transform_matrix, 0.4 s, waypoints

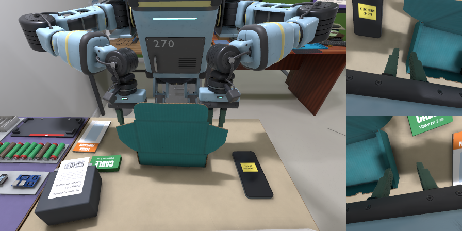R 502 -138 898, 18 0 -98, -2 -100 -1, 49. L 519 136 914, 21 0 -98, -3 -100 0, 22. Base. Camera 949 25 1293, -79 -4 -62, -4 100 -1
right matrix: 0.984 -0.023 0.178 0.502 -0.023 -1.000 0.002 -0.138 0.178 -0.007 -0.984 0.898; gripper: 0.049
left matrix: 0.977 -0.028 0.212 0.519 -0.028 -1.000 -0.002 0.136 0.212 -0.003 -0.977 0.914; gripper: 0.022
base: 0.000 0.000 0.000

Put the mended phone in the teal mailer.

right matrix: 0.997 -0.029 0.074 0.475 -0.030 -1.000 0.003 -0.239 0.074 -0.005 -0.997 0.891; gripper: 0.090
left matrix: 0.990 -0.005 0.141 0.547 -0.006 -1.000 0.009 0.214 0.141 -0.009 -0.990 0.928; gripper: 0.059
